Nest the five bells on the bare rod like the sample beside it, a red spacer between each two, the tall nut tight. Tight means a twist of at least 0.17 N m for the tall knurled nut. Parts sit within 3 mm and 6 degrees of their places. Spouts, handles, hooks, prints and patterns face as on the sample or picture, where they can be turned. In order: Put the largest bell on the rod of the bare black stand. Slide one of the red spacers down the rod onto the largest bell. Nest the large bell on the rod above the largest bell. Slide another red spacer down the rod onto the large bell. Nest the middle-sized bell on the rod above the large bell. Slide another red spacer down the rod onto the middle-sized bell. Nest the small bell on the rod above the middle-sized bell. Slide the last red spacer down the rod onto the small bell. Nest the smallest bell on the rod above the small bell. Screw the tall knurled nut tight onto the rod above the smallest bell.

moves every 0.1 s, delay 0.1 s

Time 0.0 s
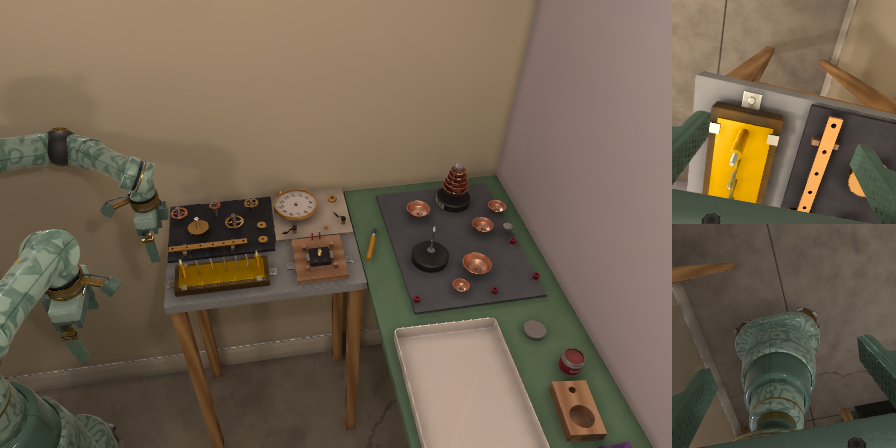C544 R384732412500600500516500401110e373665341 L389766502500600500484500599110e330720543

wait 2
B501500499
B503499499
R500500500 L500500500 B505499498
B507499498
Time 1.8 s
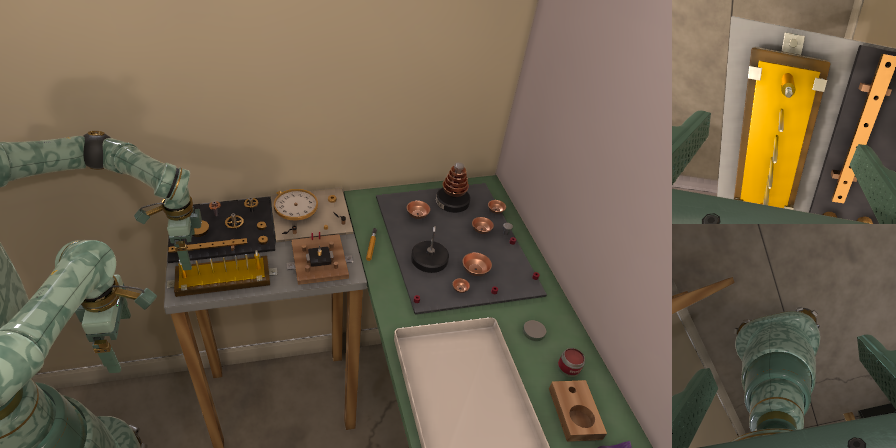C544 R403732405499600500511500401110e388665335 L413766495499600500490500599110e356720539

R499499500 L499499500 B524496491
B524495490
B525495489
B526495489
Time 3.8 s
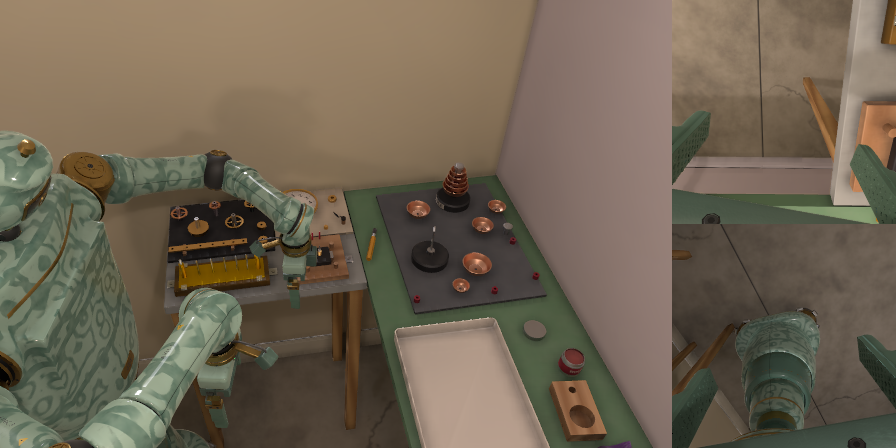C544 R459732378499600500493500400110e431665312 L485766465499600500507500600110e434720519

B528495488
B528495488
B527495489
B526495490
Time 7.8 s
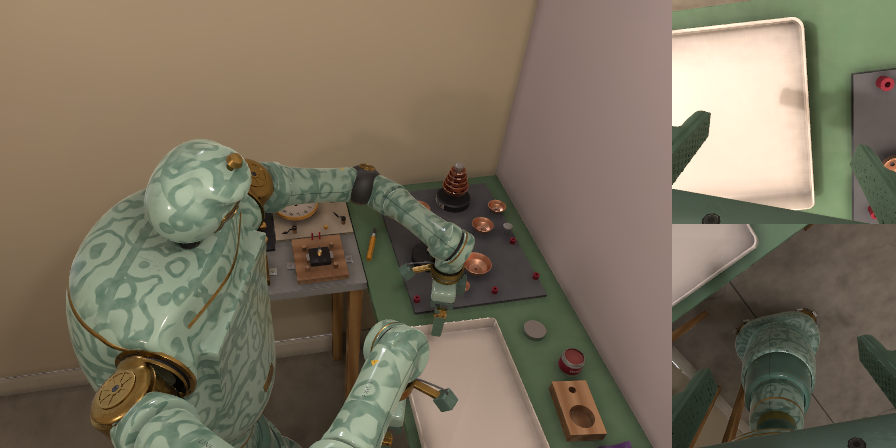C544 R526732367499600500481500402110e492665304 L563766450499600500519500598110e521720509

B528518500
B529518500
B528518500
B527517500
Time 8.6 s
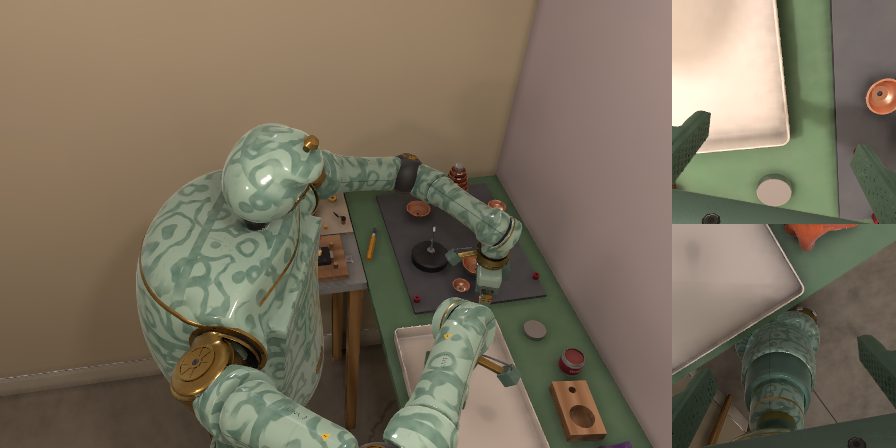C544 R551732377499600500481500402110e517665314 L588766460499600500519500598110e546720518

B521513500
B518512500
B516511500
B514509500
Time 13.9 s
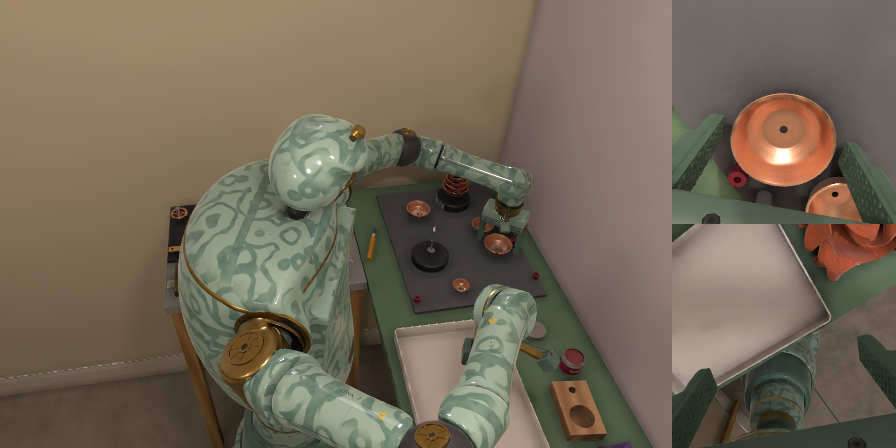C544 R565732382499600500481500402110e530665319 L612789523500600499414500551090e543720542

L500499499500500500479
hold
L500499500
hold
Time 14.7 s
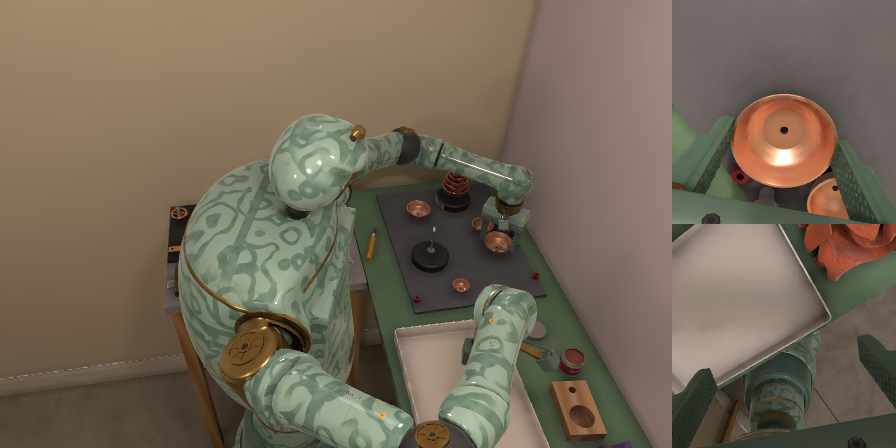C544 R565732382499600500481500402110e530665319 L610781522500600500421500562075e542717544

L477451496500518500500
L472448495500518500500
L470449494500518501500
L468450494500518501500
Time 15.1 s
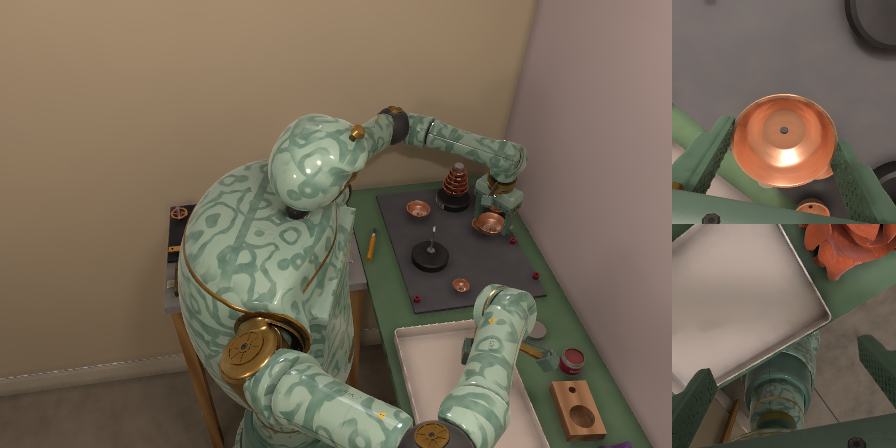C544 R565732382499600500481500402110e530665319 L601762521501600500438501578075e535706553

L466451494500518501500
L464453493500518501500
L462455493500518501500
L459460492500518501500
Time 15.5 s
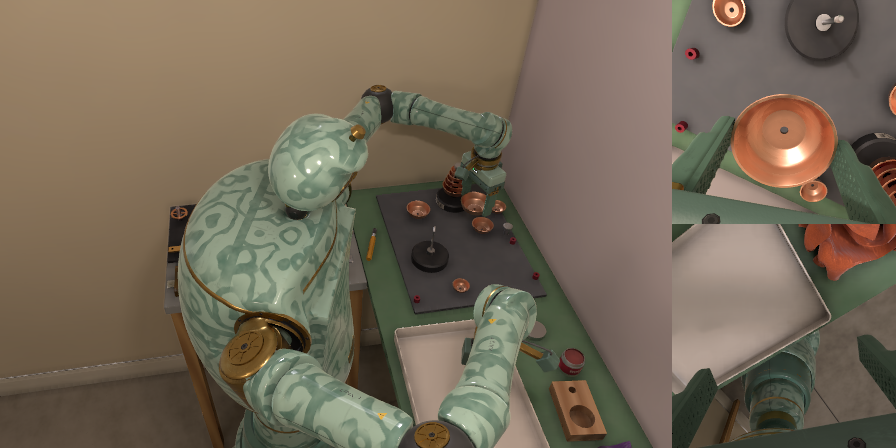C544 R565732382499600500481500402110e530665319 L584740518501600500463500593075e525696558

L456468492500518501500
L459489492500518501500
L464512493500518501500
L475535495500518501500
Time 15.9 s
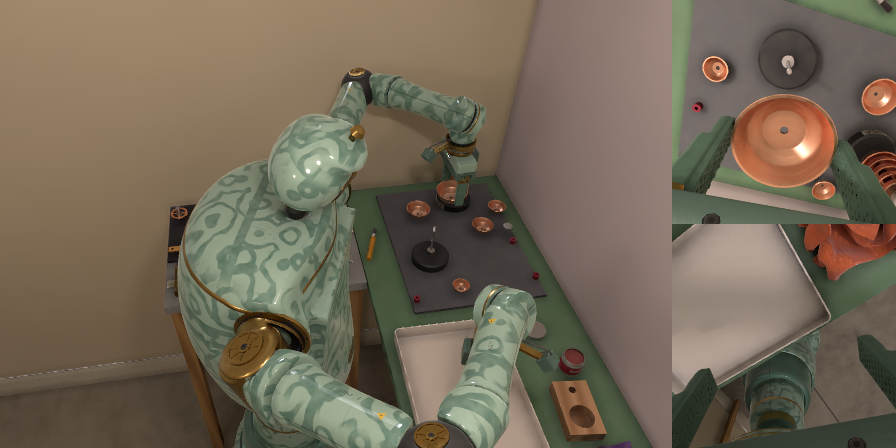C544 R565732382499600500481500402110e530665319 L568740516501600500489500599075e513687562

L486546498500517501500
L494543499500511500500
L497532499
L498516499
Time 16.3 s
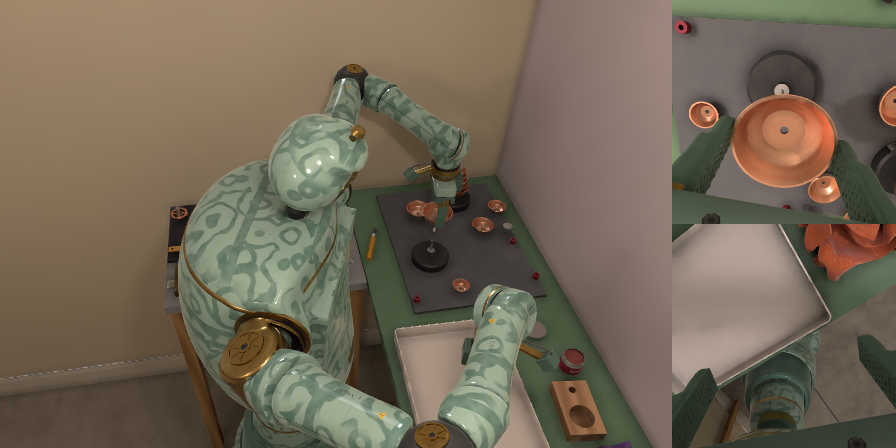C544 R565732382499600500481500402110e530665319 L566755515500600500501500600075e512687562

L499504500
hold
hold
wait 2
L500501499
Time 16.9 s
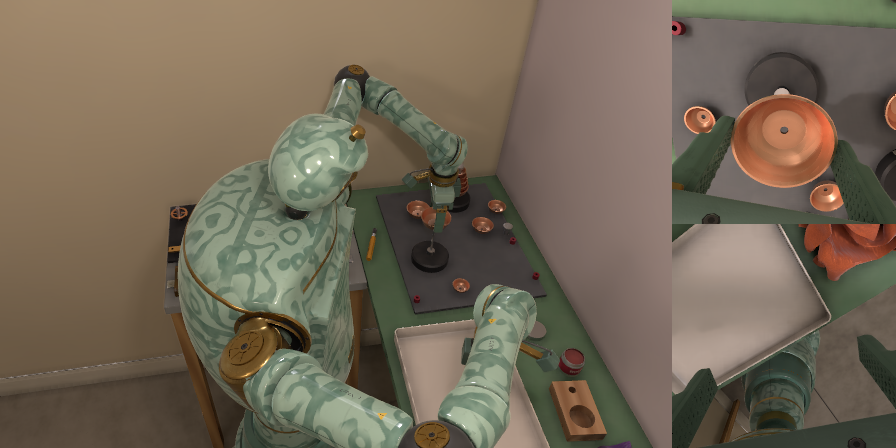C544 R565732382499600500481500402110e530665319 L565757515500600500501500600075e512687562

L500503498
L500504498
L500503499
L499503499
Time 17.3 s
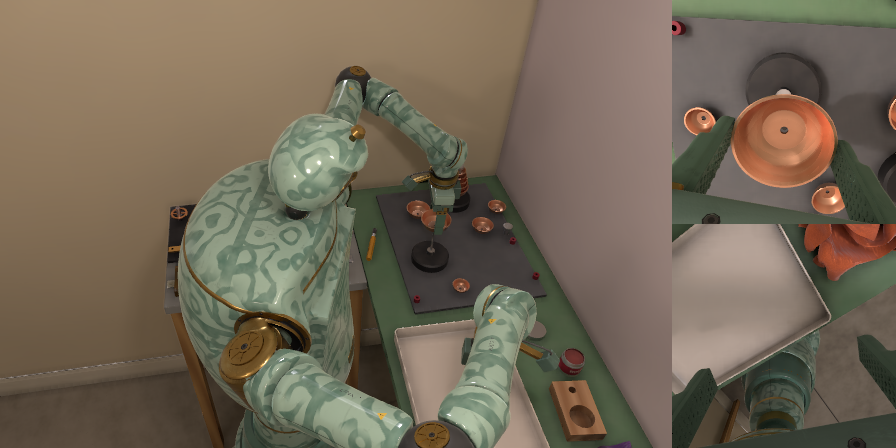C544 R565732382499600500481500402110e530665319 L566758515500600500501500600075e513688562

L499503500
L500502500
hold
hold
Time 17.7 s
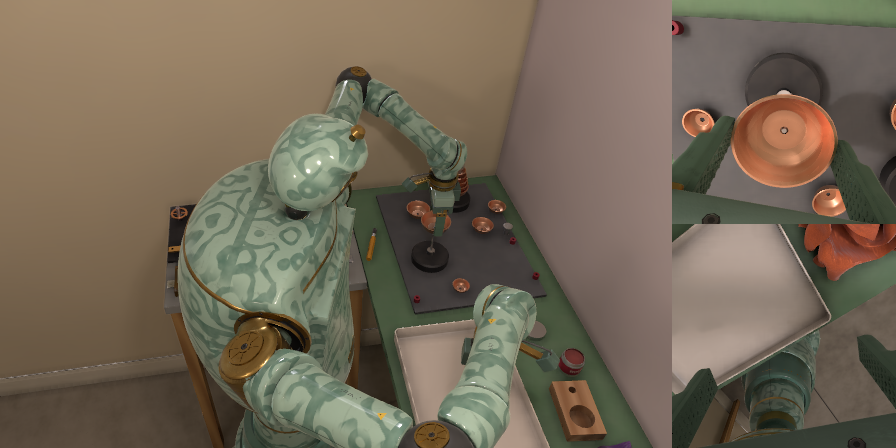C544 R565732382499600500481500402110e530665319 L566759515500600500501500600075e513688562

hold
L499509500
L499519500
L500527500
L500530500
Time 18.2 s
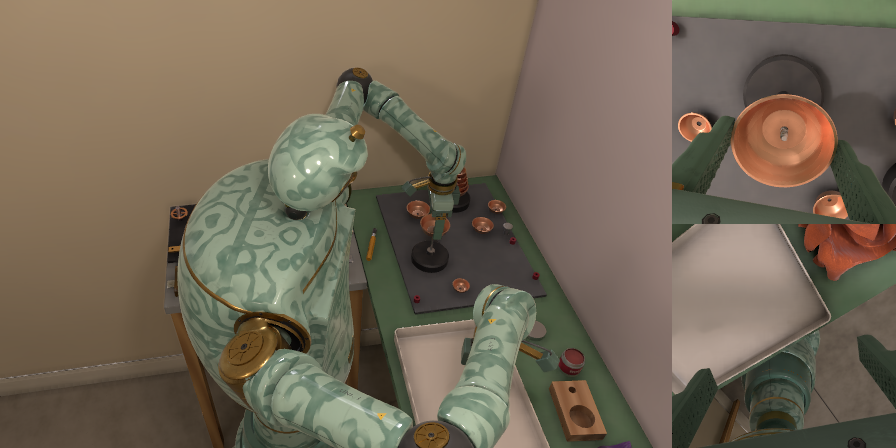C544 R565732382499600500481500402110e530665319 L566765515500600500501500600075e515690562

L499530500
L499526499
L500519500
L500512500499500500511
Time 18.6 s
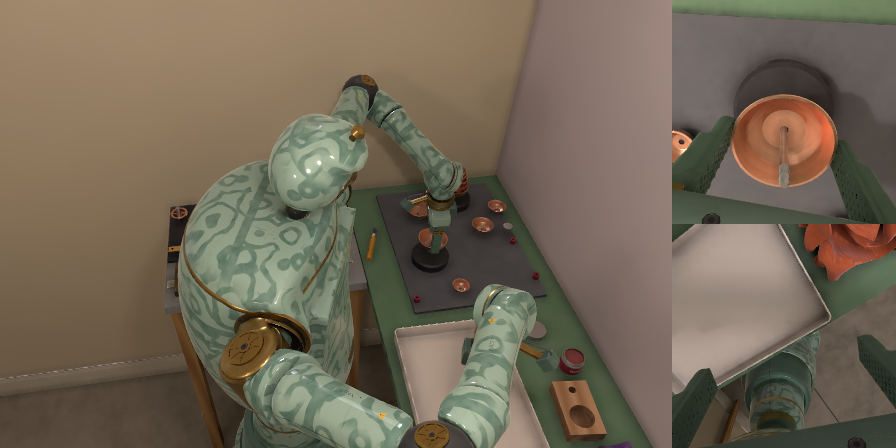C544 R565732382499600500481500402110e530665319 L566778514500600500501500600075e518695561

L500505500
L499501500500500500500
hold
L499498500
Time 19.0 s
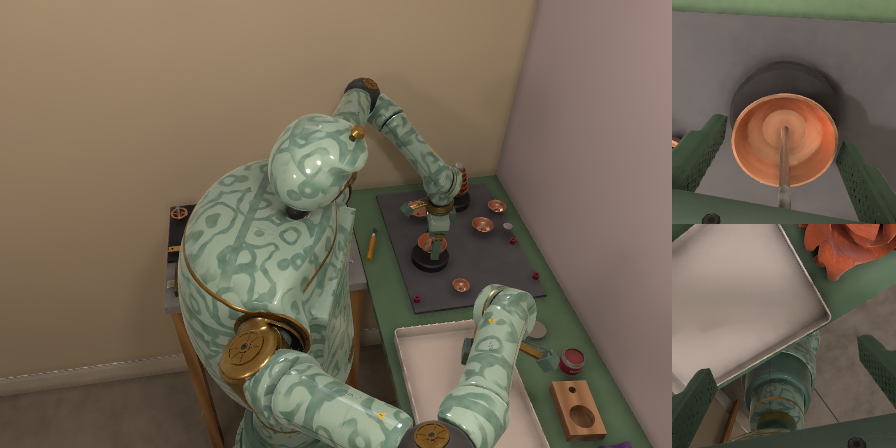C544 R565732382499600500481500402110e530665319 L566780515500600500501500600086e518695561

L499486499
L499472499
L499459498500502500500
L498452496500503500500
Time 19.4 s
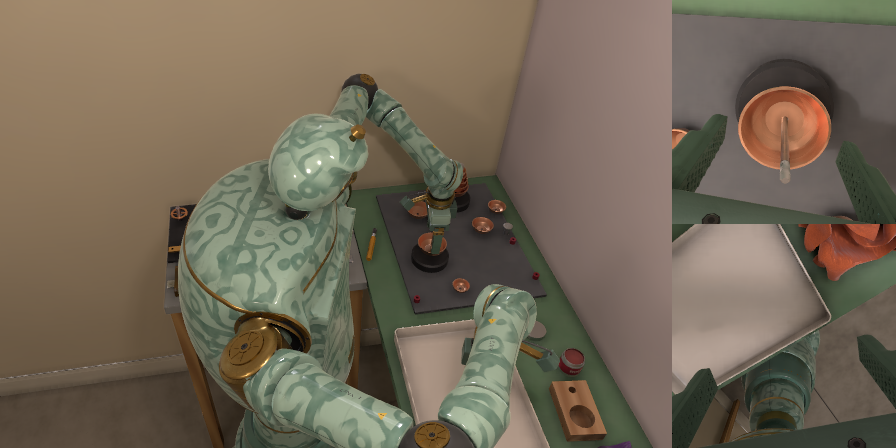C544 R565732382499600500481500402110e530665319 L565769514500600500502500600086e515691562

L497450491500505500500
L495455484500507501460
L491474474500508501460
L489497466500508500460
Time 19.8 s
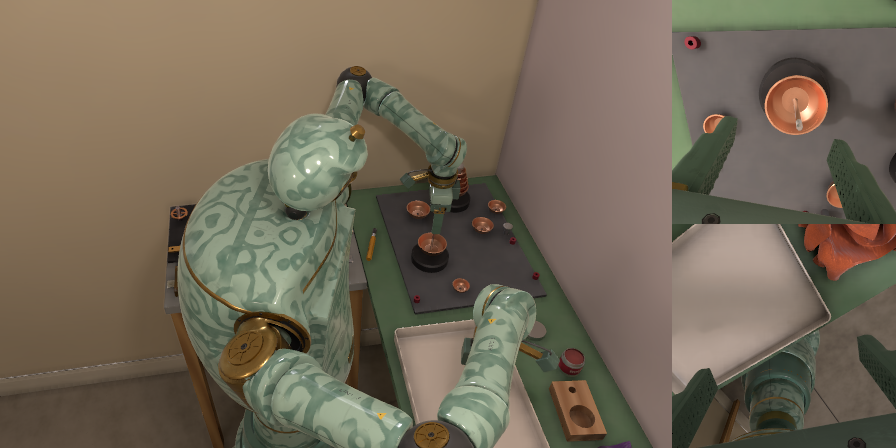C544 R565732382499600500481500402110e530665319 L563752508500600500511500599046e515689562

L488519462500508500484
L488532463500508500500
L488539465500508500500
L488542467499508500500e525534485
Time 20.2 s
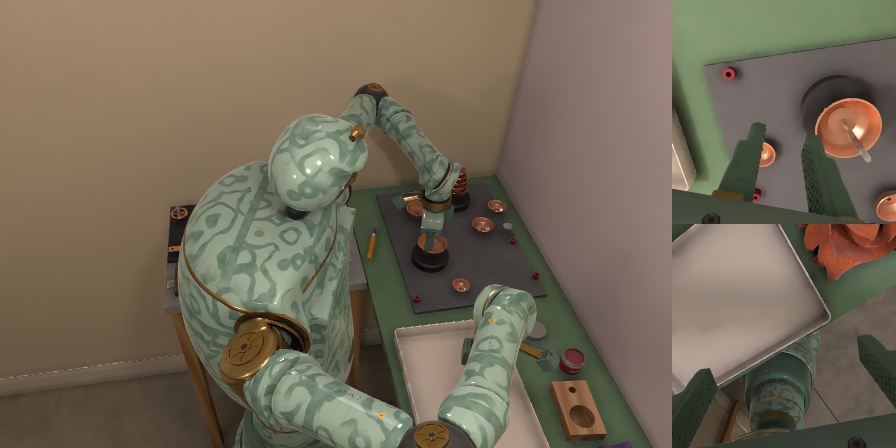C544 R565732382499600500481500402110e530665319 L558764492500600500523500597030e526702558

L489543469499508500500
L491542472500507500500
L492536478500506500500
L494526485500505500500
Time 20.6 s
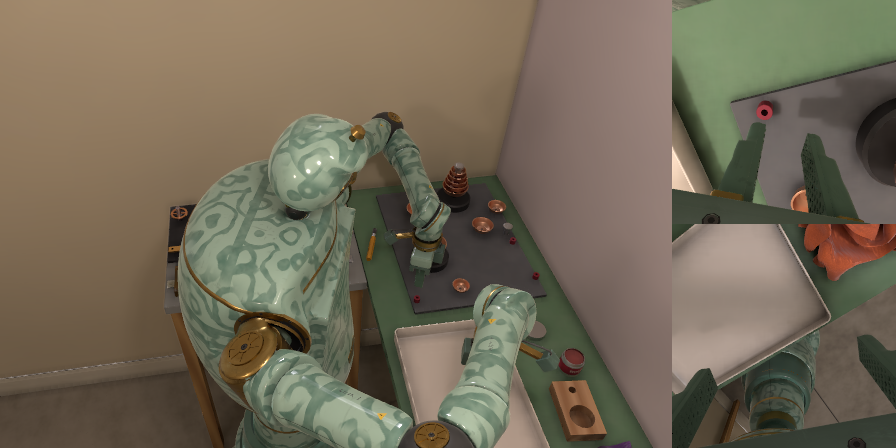C544 R565732382499600500481500402110e530665319 L553781481500600500533500594030e534717550

L496514493
hold
L500500500
hold
hold
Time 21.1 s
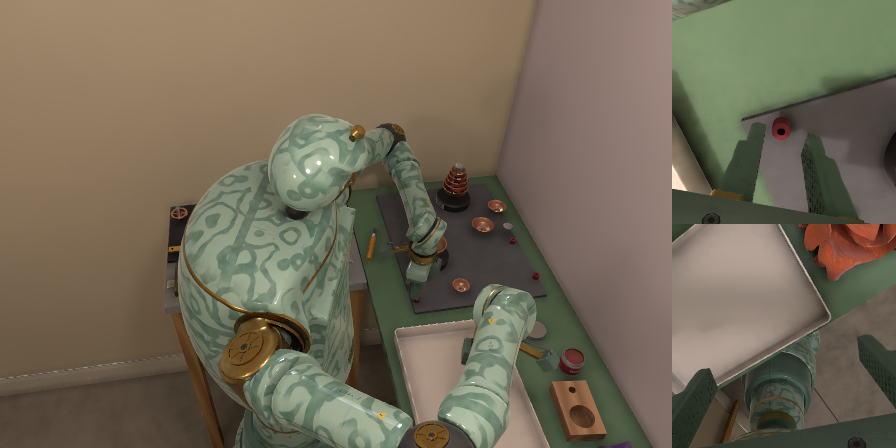C544 R565732382499600500481500402110e530665319 L553785479500600500535500594030e534720549

hold
L501507499
L502514498
L501514498
L500510500
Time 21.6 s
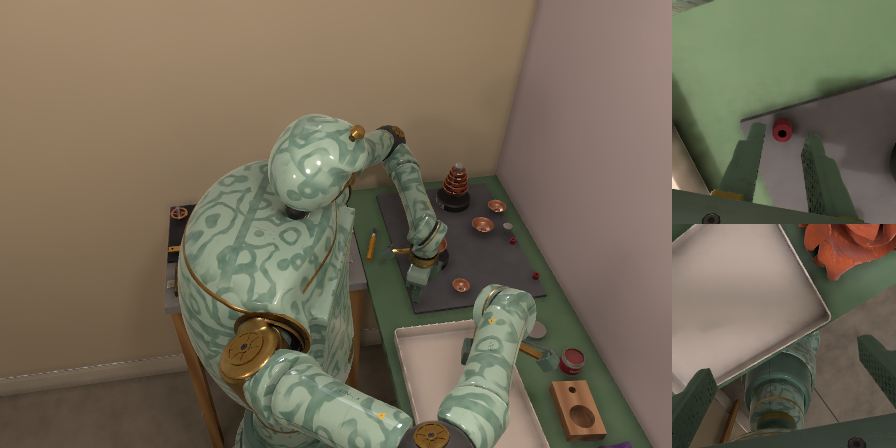C544 R565732382499600500481500402110e530665319 L553789479500600500535500594030e534722547

L499505500
hold
hold
L500500500500500500481
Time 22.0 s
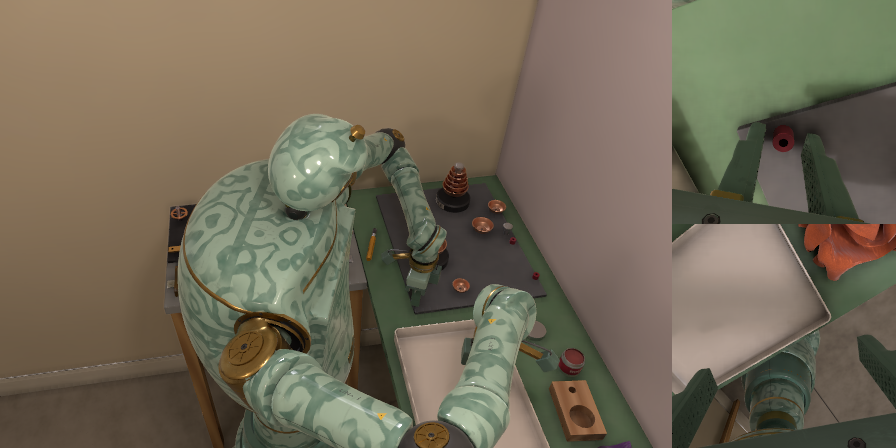C544 R565732382499600500481500402110e530665319 L553791478500600500535500594030e534723547

hold
hold
hold
L500498500
L501487504
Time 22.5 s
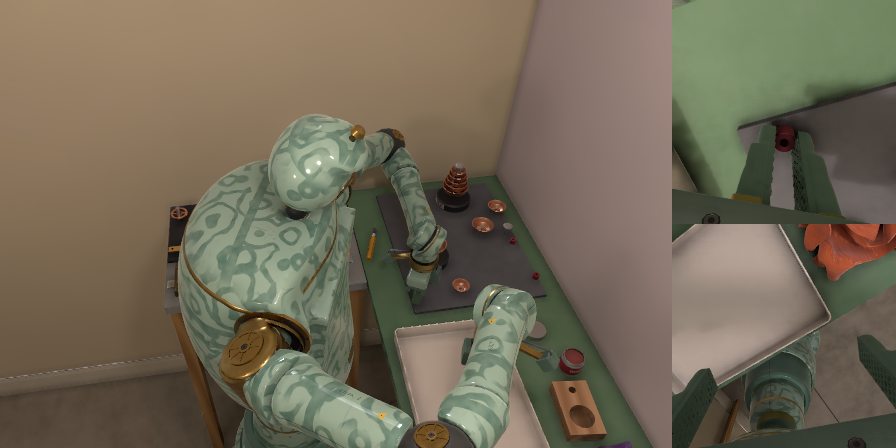C544 R565732382499600500481500402110e530665319 L553791479500600500535500594015e534723547

L503474510
L506464521
L509459530
L510458536
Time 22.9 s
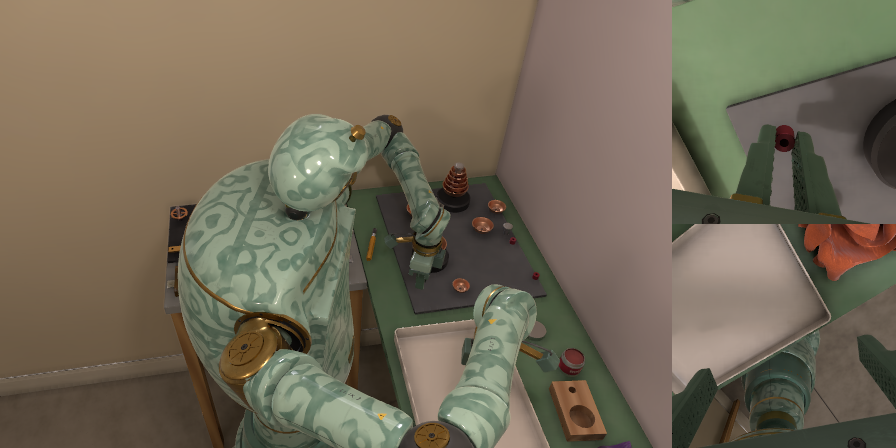C544 R565732382499600500481500402110e530665319 L556777486500600500535500594015e531711554

L511459537
L512460539
L512463541
L512470541
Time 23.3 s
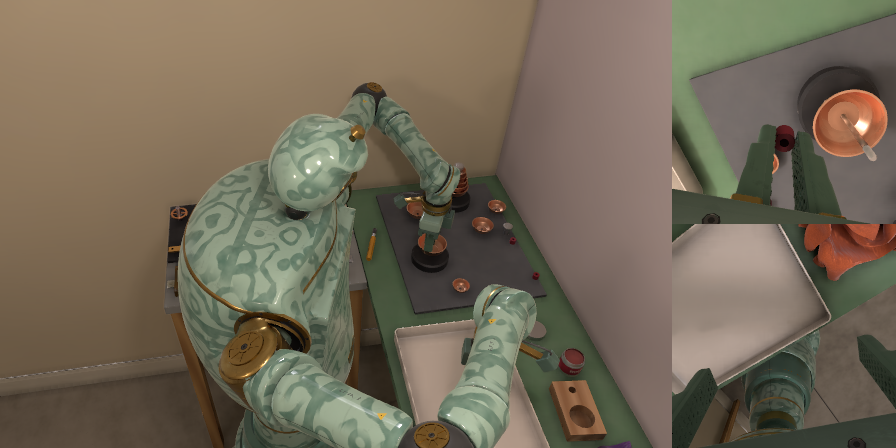C544 R565732382499600500481500402110e530665319 L562759505500600500535500594015e519694561

L511480538
L508497526
L504510514
L502511506
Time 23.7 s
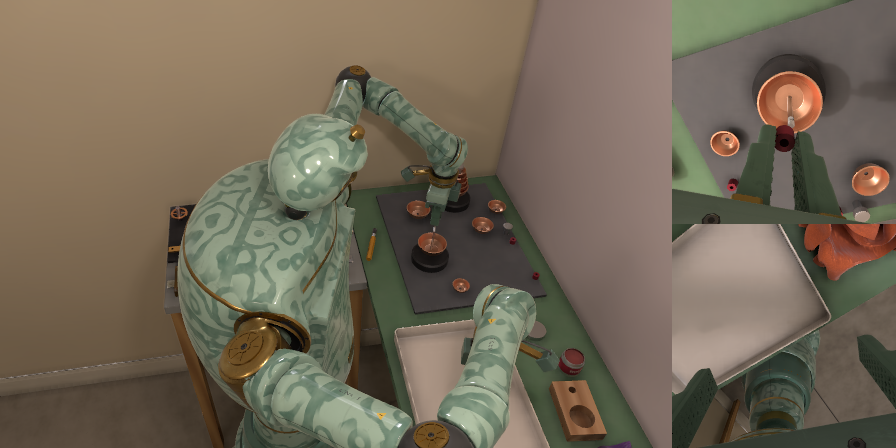C544 R565732382499600500481500402110e530665319 L565758514500600500535500594015e513688562

hold
hold
hold
hold
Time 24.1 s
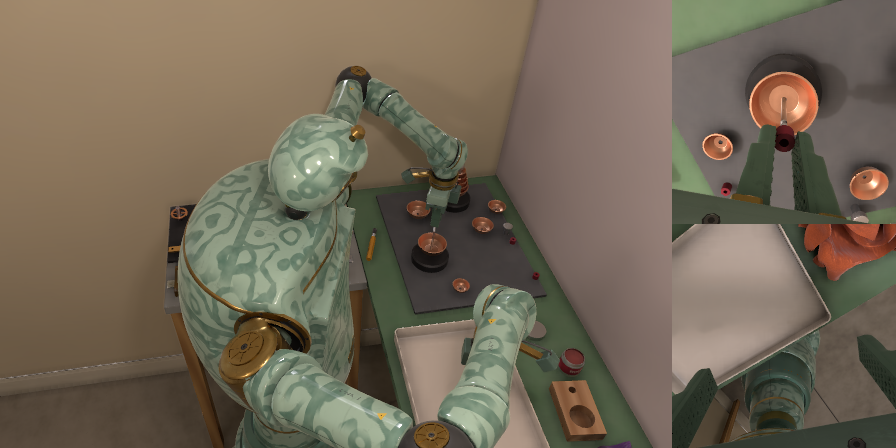C544 R565732382499600500481500402110e530665319 L566759515500600500535500594015e513688562

hold
L500502500
L500503500
L499504500
L499504499
L499504499
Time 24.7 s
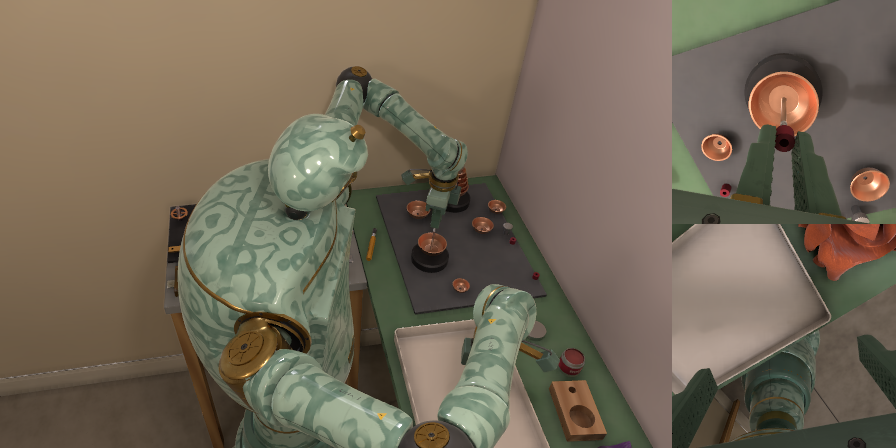C544 R565732382499600500481500402110e530665319 L565760514500600500535500594015e513688562

L500504500
hold
hold
hold
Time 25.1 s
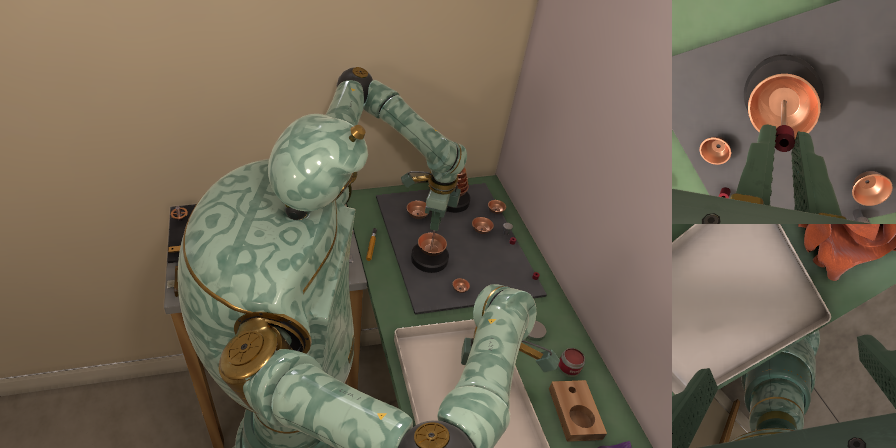C544 R565732382499600500481500402110e530665319 L566762514500600500535500594015e514689562

hold
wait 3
L499508500
L499518500
L500527500
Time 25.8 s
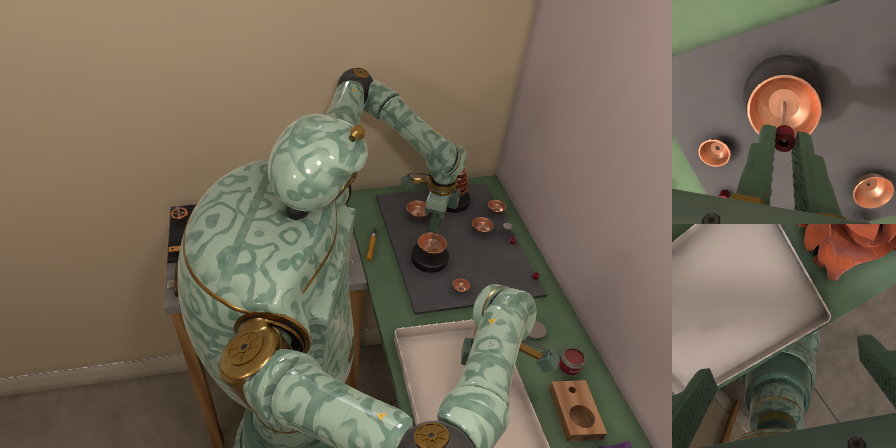C544 R565732382499600500481500402110e530665319 L565765514500600500535500594015e514690562

L500531500
L500529500
L499525500
L499518500
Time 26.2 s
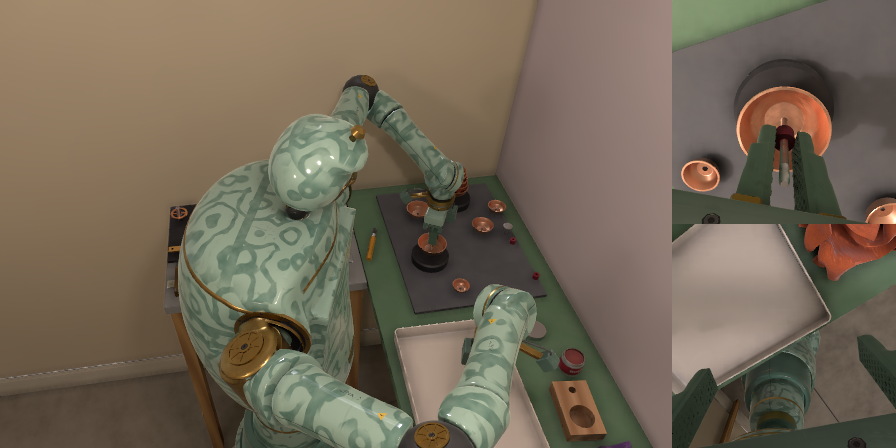C544 R565732382499600500481500402110e530665319 L565779514500600500535500594014e518694561

L500512500500501499510
L499506500500501500508
L499499500500500500500
L499485500
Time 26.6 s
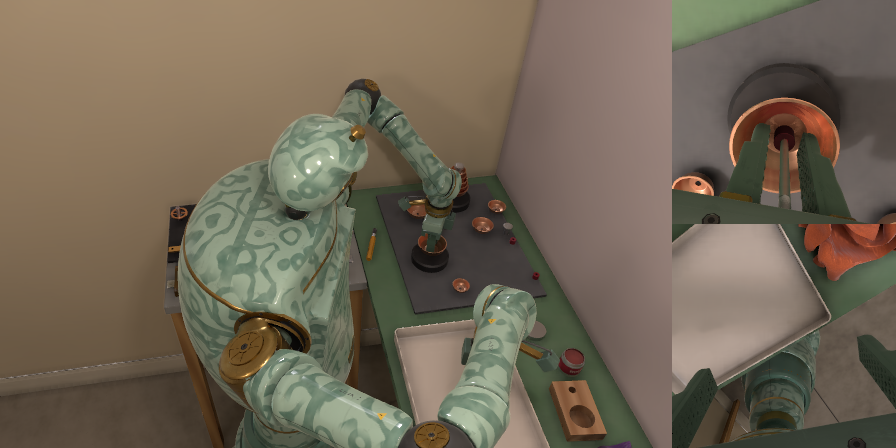C544 R565732382499600500481500402110e530665319 L565781515500600500536500593022e518695561

L497472501
L484466507
L471467515
L462478526e456457500
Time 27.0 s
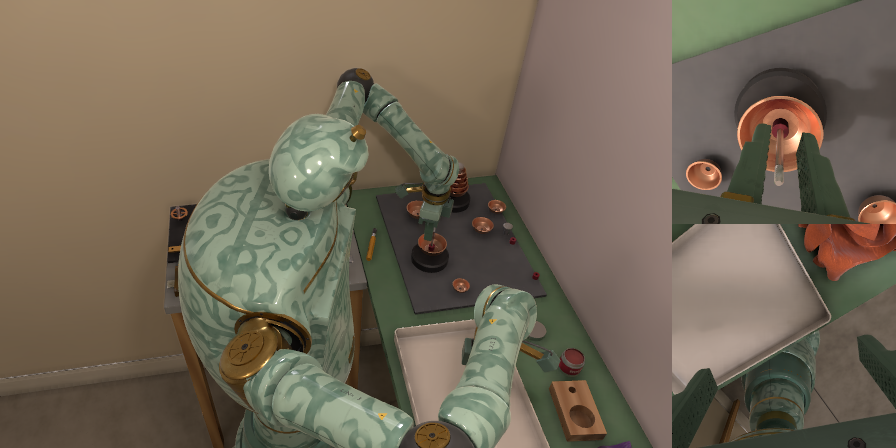C544 R565732382499600500481500402110e530665319 L558767519501600500535500594022e509684563

L460491535499500501540e453461496
L468504543499500501540
L480512549500500501540
L497518550500500501521
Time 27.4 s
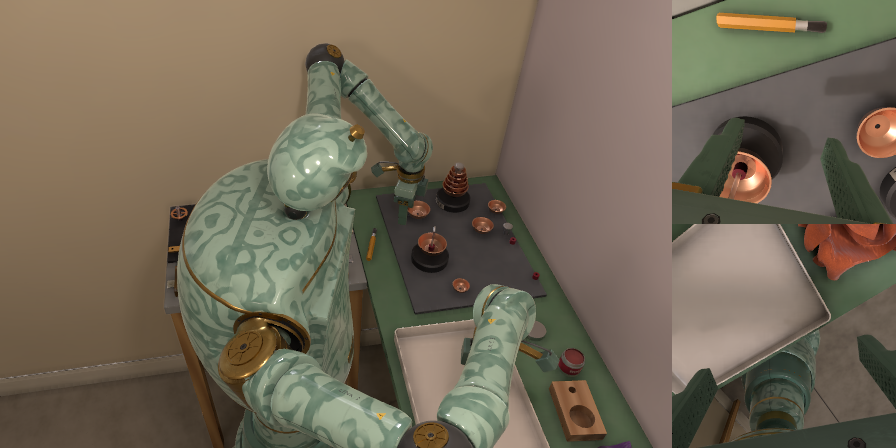C544 R565732382499600500481500402110e530665319 L547769538500600499535501594082e493671561

L512521549
L524522545
L531522539
L529520529
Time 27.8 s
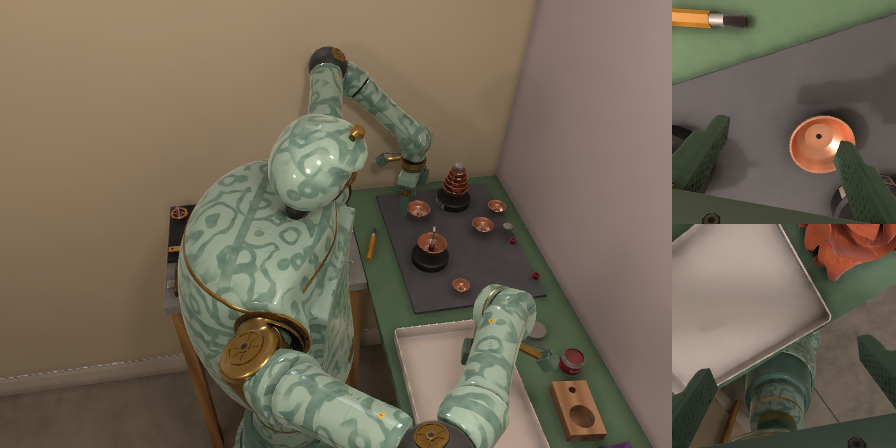C544 R565732382500600500481500402110e530665319 L557779556499600498535502594082e500677562

L523516518
L513509508
L505503502
hold
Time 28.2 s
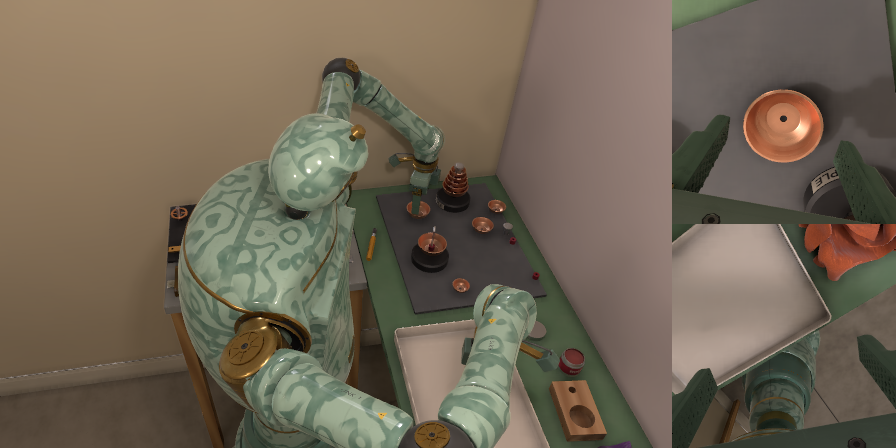C544 R565732382499600500481500402110e530665319 L562782559499600499535501594082e505683563

hold
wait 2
L499508500
L499516499
L499517499
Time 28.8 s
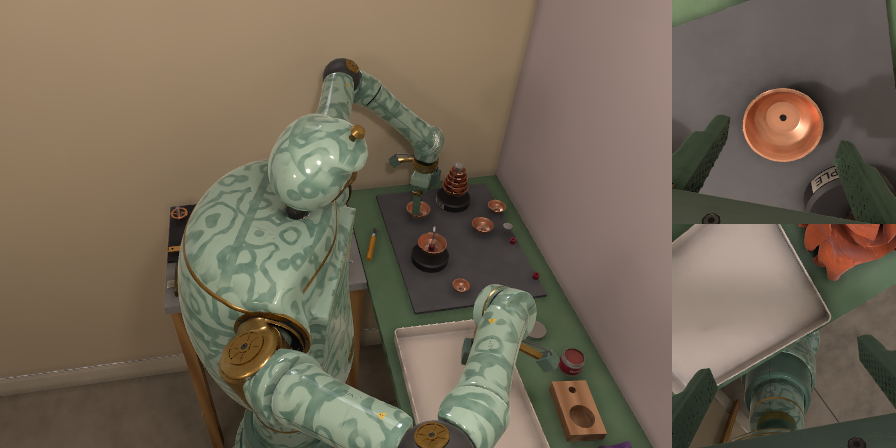C544 R565732382499600500481500402110e530665319 L562784559499600499535501594082e506684563

L500512500
L499506500
hold
hold
